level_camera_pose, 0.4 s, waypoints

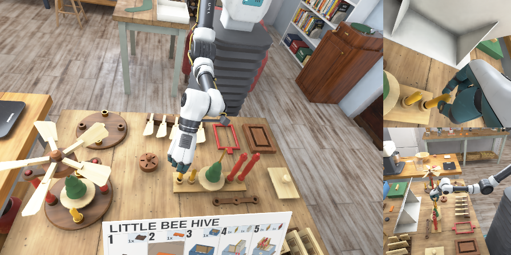R 72 593 353, 0 100 0, -17 0 -98, 3, tips 15 33 124, 16 59 125, 6 44 68, -10 40 60, -21 39 54. Base. Camera 714, 12 74 66, 99 -17 0
R518648338500600500483500402003t500500500i500500500m500500500r500500500l500500500 B500500500

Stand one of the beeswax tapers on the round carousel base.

R514647344501600501468502405000t501509497i501491497m500500496r500501498l500501498 B500501500
